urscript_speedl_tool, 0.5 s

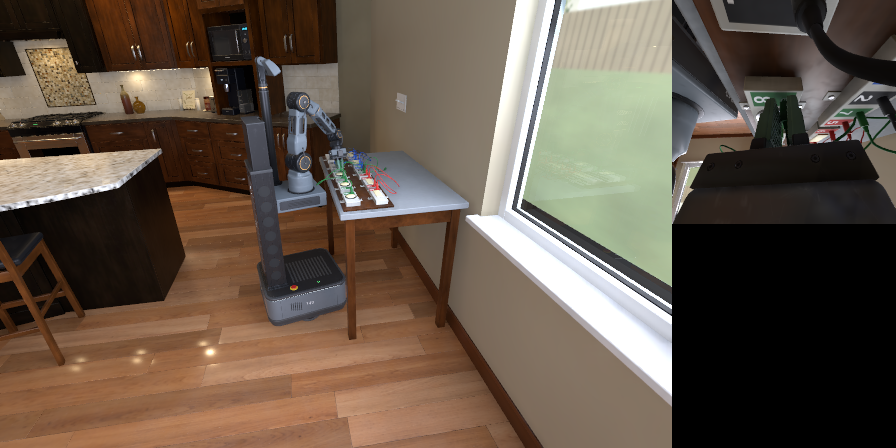R -1 615 2002, 13 94 -32, 92 0 39, 11. Base. Camera 1499, -2 45 89, 100 4 0

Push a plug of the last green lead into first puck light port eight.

speedl(in_tool([0.003, 0.004, 0.010, 0.09, 0.00, 0.25]), a=5)
rq_move(254)
set_base([0.000, 0.000, 0.000])
